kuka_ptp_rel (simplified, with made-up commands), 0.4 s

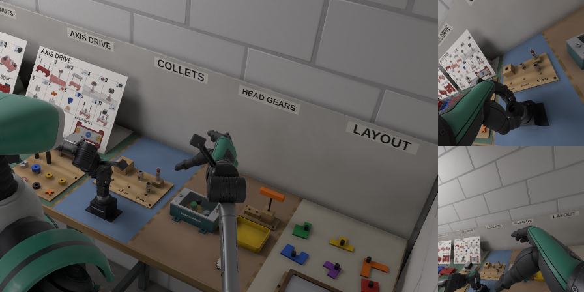R joints 54 57 -33 124 -93 46 -123, 431 -43 483, -4 85 -52, 94 21 27, 96, tips 15 -12 123, 21 106 124, 4 106 125, -13 107 122, -28 104 102. L joints 49 78 -75 122 30 -77 101, 406 362 102, 0 1 -100, -71 -71 -1, 32, tips 17 -22 125, 24 -69 125, 7 -69 125, -10 -42 56, -22 -42 51. Torso joints 392. Base. Camera -178 -760 1148, 57 60 -57, 77 -63 10

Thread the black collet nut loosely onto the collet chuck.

R: PTP_REL {A1 -0.01, A2 0.04, A3 0.03, A4 0.06, A5 0.00, A6 -0.01, A7 0.04}
L: PTP_REL {A1 -1.96, A2 9.96, A3 0.00, A4 -3.08, A5 13.39, A6 35.61, A7 -45.13}
L: GRIP(17.3)
L: SET_middle({middle_x -0.8, middle_y -1.0, middle_z -0.4})
L: SET_ring({ring_x -0.2, ring_y -1.1, ring_z -0.3})
